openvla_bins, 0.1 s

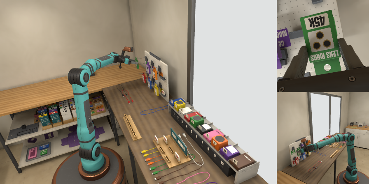R -27 -289 1951, 90 13 42, -34 -42 84, 55. Camera 1759, -11 -87 -48

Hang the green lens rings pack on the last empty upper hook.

132 128 129 128 128 128 118
